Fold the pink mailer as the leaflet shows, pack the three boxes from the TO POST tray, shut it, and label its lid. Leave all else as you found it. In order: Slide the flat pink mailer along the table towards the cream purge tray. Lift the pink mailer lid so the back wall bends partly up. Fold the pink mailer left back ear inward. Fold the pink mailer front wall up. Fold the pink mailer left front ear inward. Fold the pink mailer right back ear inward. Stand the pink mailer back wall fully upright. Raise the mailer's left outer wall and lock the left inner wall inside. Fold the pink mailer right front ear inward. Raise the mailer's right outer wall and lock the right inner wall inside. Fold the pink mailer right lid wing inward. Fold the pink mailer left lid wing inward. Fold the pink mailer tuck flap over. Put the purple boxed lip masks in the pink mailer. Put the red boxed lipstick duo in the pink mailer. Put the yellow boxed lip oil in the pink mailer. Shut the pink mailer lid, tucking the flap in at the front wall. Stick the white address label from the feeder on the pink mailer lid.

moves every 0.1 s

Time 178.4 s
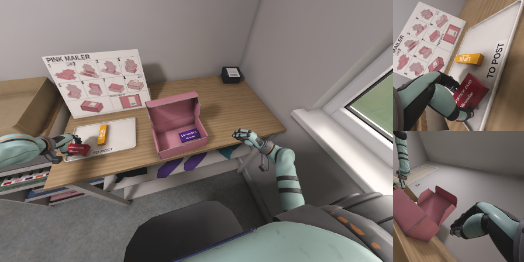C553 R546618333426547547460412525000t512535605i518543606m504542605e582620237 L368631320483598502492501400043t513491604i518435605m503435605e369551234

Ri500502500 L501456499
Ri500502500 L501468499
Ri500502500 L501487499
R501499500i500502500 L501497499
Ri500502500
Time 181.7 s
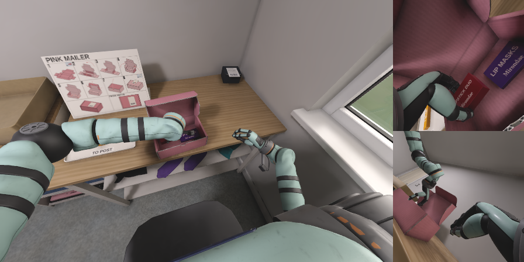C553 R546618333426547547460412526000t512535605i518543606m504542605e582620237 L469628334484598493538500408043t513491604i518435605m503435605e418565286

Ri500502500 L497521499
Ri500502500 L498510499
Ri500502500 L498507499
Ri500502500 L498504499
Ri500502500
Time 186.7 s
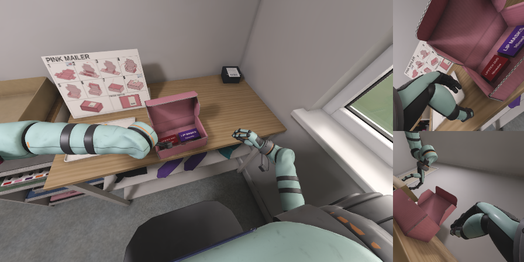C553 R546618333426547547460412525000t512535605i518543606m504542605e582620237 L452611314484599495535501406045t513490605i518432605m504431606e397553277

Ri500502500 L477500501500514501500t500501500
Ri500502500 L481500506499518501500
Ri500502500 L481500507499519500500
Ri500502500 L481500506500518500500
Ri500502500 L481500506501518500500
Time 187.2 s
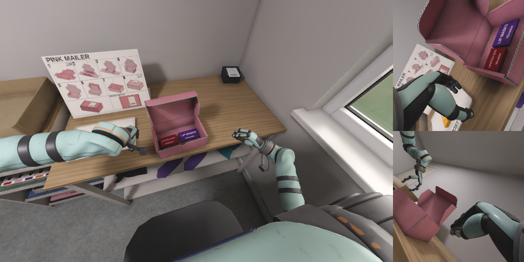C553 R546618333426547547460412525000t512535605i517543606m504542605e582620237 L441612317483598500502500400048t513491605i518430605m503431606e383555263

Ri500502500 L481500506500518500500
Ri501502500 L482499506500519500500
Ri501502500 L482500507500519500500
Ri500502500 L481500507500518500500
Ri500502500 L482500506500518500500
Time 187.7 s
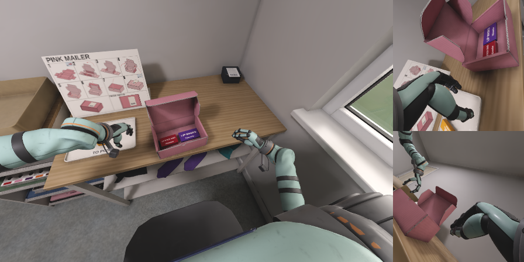C553 R546618333426547547460412525000t512535605i518543606m504542605e582620237 L430613322484598506467500406048t513491605i518430605m503431606e375552251

Ri500502500 L482500506500519500500
Ri500501500 L482499506500519500500
Ri500501500 L482499506500519500500
Ri500501500 L482500506500519500500
L481499507500518500500
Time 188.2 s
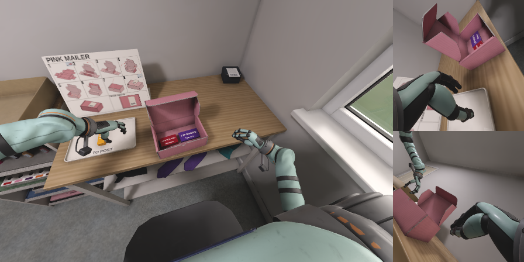C553 R546618333426547547460412525000t512535605i518543606m504542605e582620237 L420613326487599511436500423048t513491605i518430605m503431606e372547246

Ri500502500 L481499507500518501500
Ri500502500 L482500507500519501500
Ri500502500 L482500506500519500500
Ri500502500 L482500506500519500500
Ri500502500 L480501507500519500500
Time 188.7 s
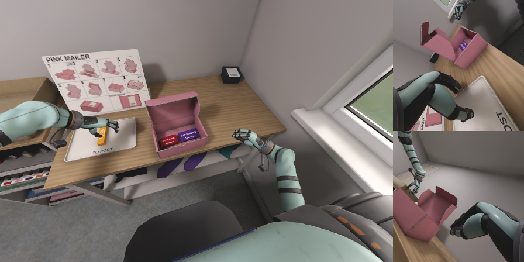C553 R546618333426547547460412525000t512535605i517543606m504542605e582620237 L409614330491598515413500450048t513491605i518430605m503431606e373550246

Ri500502500 L478503509500518500500
Ri500502500 L471509512500516501500
Ri500502500 L464515514500513501500
Ri501502500 L461520516501508500500
Ri501502500 L463523515
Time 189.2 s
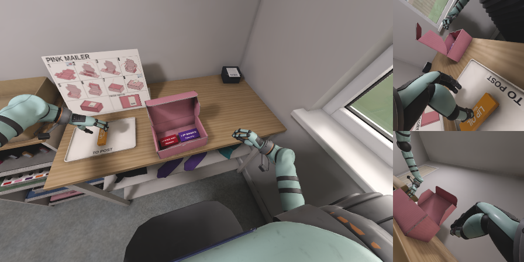C553 R546618333426547547460412525000t512535605i518543606m504542605e582620237 L391623338497598517404502472048t513491605i518430605m503431606e379561256

Ri500502500 L478515508
Ri500502500 L494504502
Ri500502500
Ri500501500
Ri500501500
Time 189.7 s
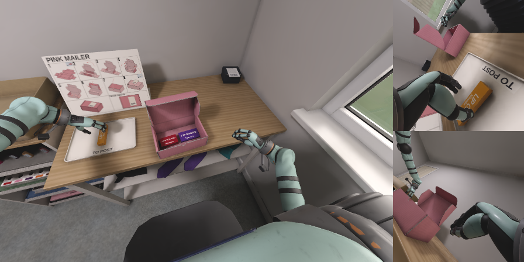C553 R546618333426547547460412525000t512535605i518543606m504542605e582620237 L387625340495598517404501472048t513491605i518430605m503431606e383564260

Ri500501500
R501499500
R501499500i500502500
Ri500502500 L501498499
Ri500502500
Ri500502500
Ri500502500 L501499499
Ri500502500
Ri500502500
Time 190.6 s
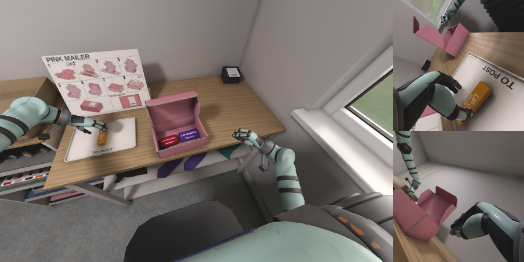C553 R546618333426547547460412525000t512535605i517543606m504542605e582620237 L387626340495598517404500472048t513491605i518430605m503431606e383564260

Ri501502500
Ri501502500
Ri500502500
Ri500502500
Ri500502500
Ri500501500
hold
hold
Ri500502500
Ri500502500
Ri500502500
Ri500502500
Ri500502500
Ri500502500
Ri500502500
Ri501502500
Ri501502500
Ri500502500
Ri500502500
Ri500502500
Ri500502500
Ri500501500
hold
hold
Ri500502500
Ri500502500
Ri500502500
Ri500502500
Ri500502500
Ri500502500
Ri500502500
Ri501502500
Ri501502500
Ri500502500
Ri500502500
Ri500502500
Ri500502500
Ri500502500
Ri500502500
Ri500501500
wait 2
Ri500502500
Ri500502500
Ri500502500
Ri500502500
Ri500502500
Ri501502500
Ri501502500
Ri500502500
Ri500502500
Ri500502500
Ri500502500
Ri500502500
Ri500502500
Ri500502500
Ri500502500
Ri500502500
Ri500502500
Ri500502500
Ri500502500
Ri500502500
Ri501502500 L501501499
Ri501502500 L501511499
Ri500502500 L500518499500499500500e509516505
Ri500502500 L501515500e509516504
Ri500502500 L501511499
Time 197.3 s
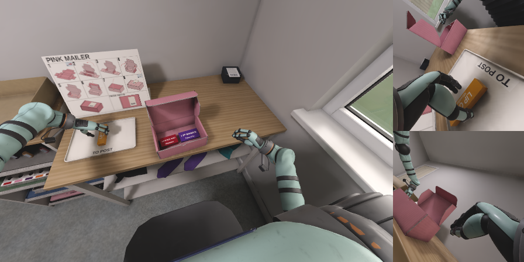C553 R546618333426547547460412525000t512535605i518543606m504542605e582620237 L387632340495598517404501471048t513491605i518430605m503431606e386569262

Ri500501500 L501510499
L501508499
Ri500501500 L500503499
hold
Ri500502500 L501498499
Ri500502500
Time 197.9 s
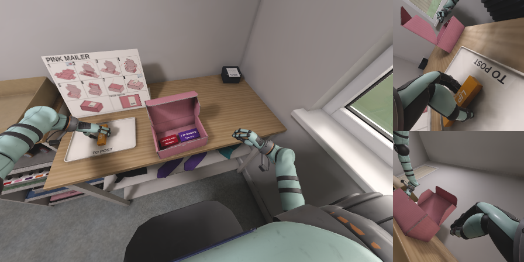C553 R546618333426547547460412525000t512535605i517543606m504542605e582620237 L387636340495598517404500471048t513491605i518430605m503431606e388571263

Ri500502500
Ri500502500
Ri500502500 Lt500499500i500501500m501502500
Ri500502500 Lt500496500i500505500m501506500
Ri500502500
Ri501502500 Lt500495500i500505500m500506500
Ri501502500 Lt500496500i500505500m500506500
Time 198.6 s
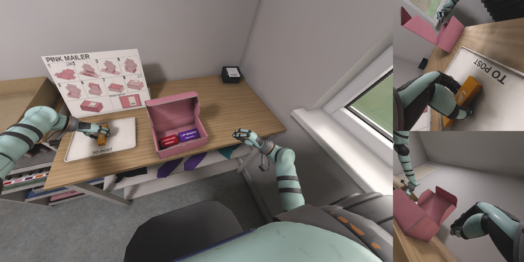C553 R546618333426547547460412525000t512535605i518543606m504542605e582620237 L387636340495598517404500471037t513487605i518436605m504438606e388571263

Ri500502500 Lt500496500i500505500m500506500
Ri500502500 Lt500495500i500505500m500506500
Ri500502500 Lt500495500i500505500m500506500
Ri500502500 Lt500495500i500505500m500504500
Ri500502500 Lt500500499i500505500m500501499
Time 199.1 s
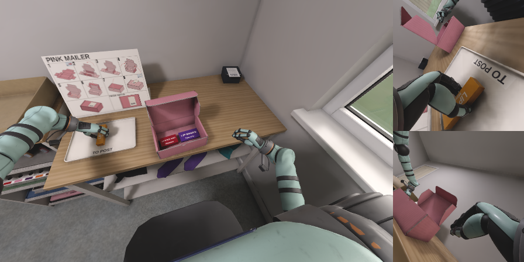C553 R546618333426547547460412525000t512535605i518543606m504542605e582620237 L387636340495598517404500471027t513483605i518443606m504443606e388571263

Ri500502500 Li500506500
Ri500502500 Lt500493499i500502499m500504499
Ri500502500 Lt501487499i500503499m500505499
Ri500502500 Lt501484497i500505498m500505498
Ri500502500 Lt501486497m500506498
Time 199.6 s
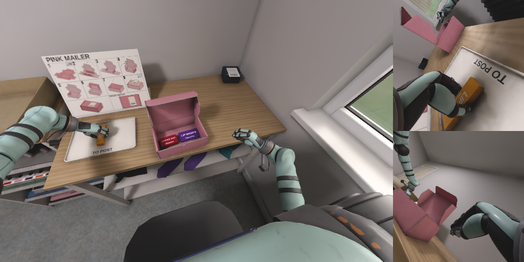C553 R546618333426547547460412525000t512535605i517543606m504542605e582620237 L387636340495598517404500471025t513482605i518444605m504444606e388571263

Ri500502500 Li499507498
Ri500502500
Ri501502500
Ri501502500
Ri500502500
Ri500502500
Ri500502500 L501493499
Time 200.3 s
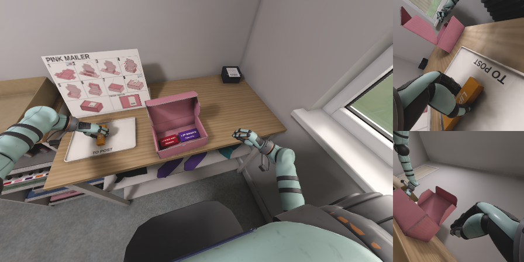C553 R546618333426547547460412525000t512535605i518543606m504542605e582620237 L387636340495598517404500471025t513482605i517444605m504444606e388571263

Ri500502500 L501486499
Ri500502500 L500472498
Ri500501500 L500458498
L500465498
L501484499
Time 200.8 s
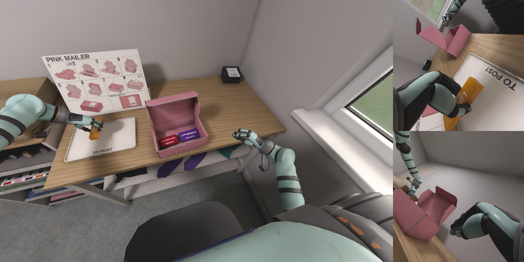C553 R546618333426547547460412525000t512535605i518543606m504542605e582620237 L387622340495598517404500471025t513482605i517444605m504444606e382564259

Ri500502500
Ri500502500
Ri500502500 Lt500488497i500507498
Ri500502500
Ri500502500
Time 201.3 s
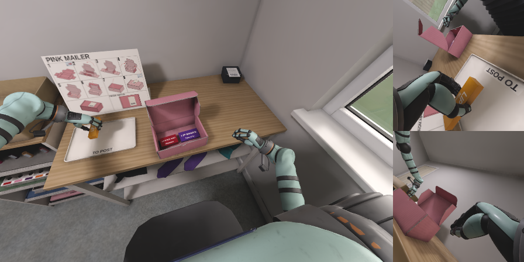C553 R546618333426547547460412525000t512535605i517543606m504542605e582620237 L387621340495598517404500471025t513482604i517444605m504444606e382564259

Ri500502500
Ri500502500
Ri501502500
Ri501502500
Ri500502500
Ri500502500
Ri500502500
Ri500502500
Ri500502500
Ri500502500
Ri500502500
Ri500502500
Ri500502500 Lt499488497m500507497
Ri500502500
Ri500502500
Ri500502500
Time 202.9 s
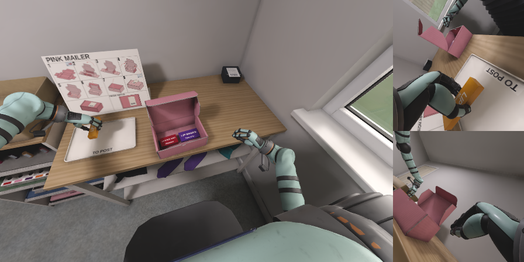C553 R546618333426547547460412525000t512535605i517543606m504542605e582620237 L387621340495598517404500471025t512482604i517445605m503445605e382564259

Ri501502500
Ri501502500
Ri500502500
Ri500502500
Ri500502500
Ri500502500
Ri500502500
Ri500502500
Ri500502500 L503497498500497500500
Ri500502500 L510496495500490500500
Ri500502500 L516495492500484500500
Ri500502500 L518495490500482500500
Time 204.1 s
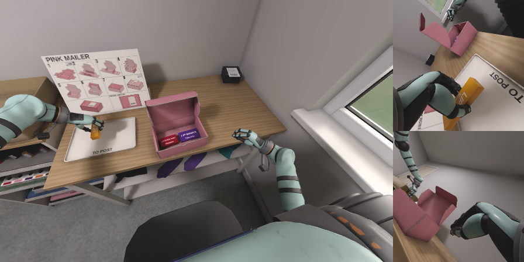C553 R546618333426547547460412525000t512535605i517543606m504542605e582620237 L391620338492598516409500458025t512482604i517445605m503445605e378563253

Ri500502500 L518495490500482500500e488487483
Ri500502500 L518495491500482500500
R501499500i500502500 L518495492501482500500
Ri501502500 L518495492501482499500
Ri501502500 L518495491500482499500
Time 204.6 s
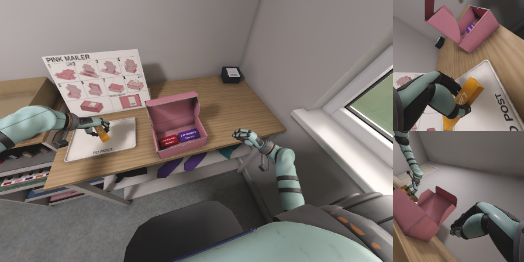C553 R546618333426547547460412525000t512535605i517543606m504542605e582620237 L401619334487598513430500429025t512482604i517445605m503445605e373555245

Ri500502500 L518495491500482499500
Ri500502500 L518495491500482500500
Ri500502500 L517495491500481500500
Ri500502500 L517495492500481499500
Ri500501500 L518496492500482499500
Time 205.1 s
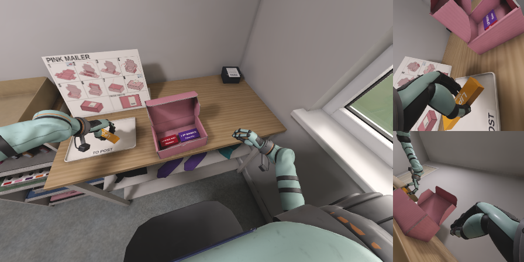C553 R546618334426547547460412525000t512535605i518543606m504542605e582620238 L410617329484598507458500409025t512482604i517445605m503445605e372551244

L518495492500482500500
L517494492500481500500
Ri500502500 L518495492500481500500
Ri500502500 L518495492500482500500
Ri500502500 L518495492501482500500
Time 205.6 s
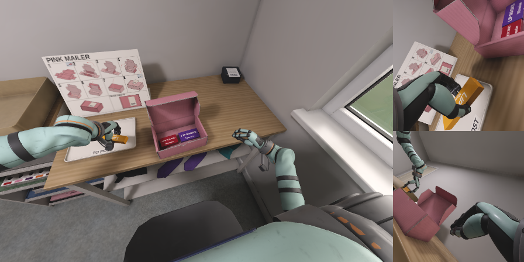C553 R546618334426547547460412525000t512535605i517543606m504542605e582620238 L420615325483598501492500400025t512482604i517445605m503445605e374554249

Ri500502500 L518495491500481500500t501487498i500505499
Ri500502500 L518495491500481500500
Ri500502500 L519495492500482500500
Ri500502500 L524496493500483500500
Ri501502500 L535497495500486500500
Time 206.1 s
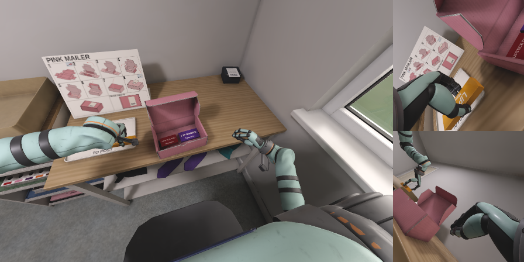C553 R546618334426547547460412525000t512535605i517543606m504542605e582620238 L431613320483599496527500404025t513482605i518444605m503445605e381558260

Ri501502500 L544496498500490500500e533501538
Ri500502500 L549497501
Ri500502500 L551498504
Ri500502500 L551499505
Ri500502500 L549499509
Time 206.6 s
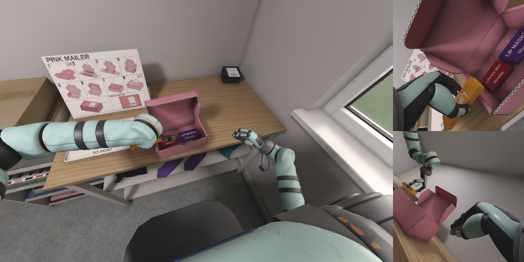C553 R546618333426547547460412526000t512535605i518543606m504542605e582620237 L458613322483598494535500406025t513482605i518444605m503445605e402558280

Ri500502500 L544498519
Ri500502500 L538501528
Ri500502500 L533507533
Ri500502500 L524517530
Ri500502500 L509533519
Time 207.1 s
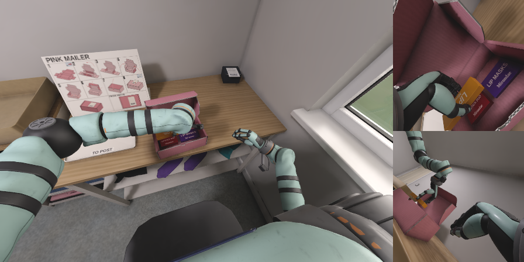C553 R546618333426547547460412526000t512535605i517543606m504542605e581620237 L478617337483598493536499407025t513482605i518444605m503445605e425563289

Ri500502500 L499538509
Ri500502500 L496525502
Ri500502500 L497512500
Ri501502500 L498508499
Ri501502500 L499506499501500500500
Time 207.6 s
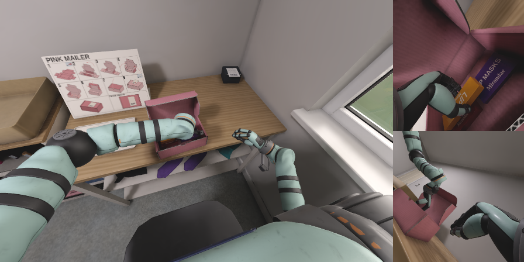C553 R546618333426547547460412525000t512535605i517543606m504542605e582620237 L478630339484598494535500406025t513482605i518444605m503445605e428570287

Ri500502500
Ri500502500
Ri500502500
Ri500502500
Ri500502500
Ri500502500
R499498498i500502500
Ri500502500
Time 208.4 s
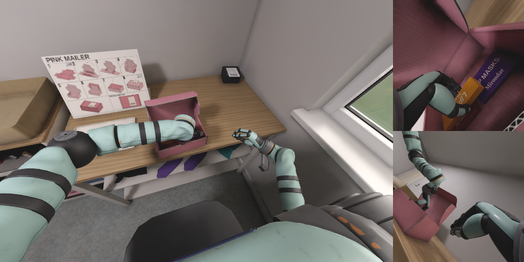C553 R546618333426547547460412525000t512535605i517543606m504542605e581620237 L478631339484598494535500406025t513482605i518444605m503445605e428571287

Ri500502500
R499498499i500502500
Ri500502500
Ri500502500
Ri500502500
Ri501502500
Ri501502500 Lt499492499i500504499m500505498
Ri500502500 Lt500498500i500501500m500501500
Ri500502500 Lt500501500i500499500m500499500
Ri500502500 Lt500501500i500498500m500498500
Ri500502500 Lt500502500i500498500m500498500
Ri500502500 Lt500502500i500497500m500497500
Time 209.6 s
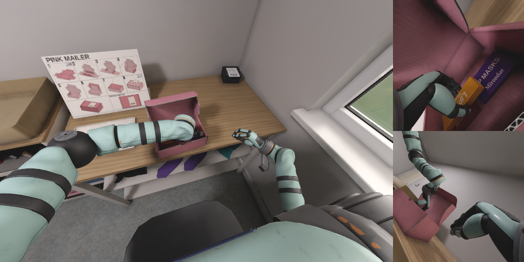C553 R546618333426547547460412525000t512535605i518543606m504542605e581620237 L478631339484598494535500406029t513485605i518442605m503443605e428571287

Ri500502500 Lt500506500i500492500m500492500
Ri500502500 Li500492500m500491500
Ri500502500 Lt500502500
Ri500502500
Ri500502500 Li500499500
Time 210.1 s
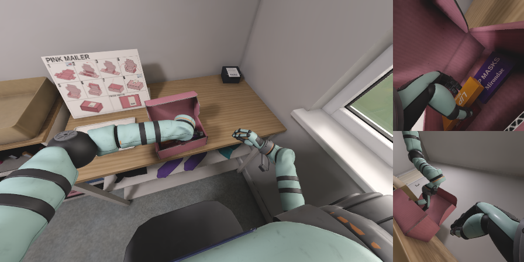C553 R546618333426547547460412525000t512535605i517543606m504542605e581620237 L478631339484598494535500406043t513489605i518434605m503433606e428571287

Ri500502500
Ri500502500
Ri500502500
Ri501502500 L499498499
Ri501502500 L499495499
Ri500502500 L500489499
Ri500502500 L500478498
Ri500502500 L499473498
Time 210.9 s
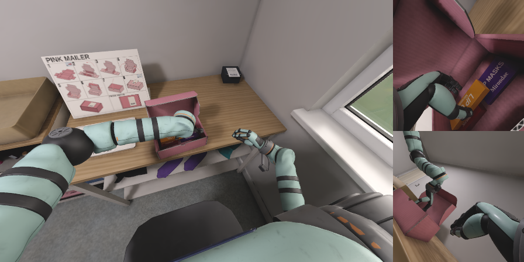C553 R546618333426547547460412525000t512535605i518543606m504542605e581620237 L478625339484599494535500406043t513488605i518434605m503433606e427568287

Ri500502500 L499483499
Ri500502500
Ri500502500 L500498499
Ri500501500
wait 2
Ri500502500 L499499498
Ri500502500 L498499498
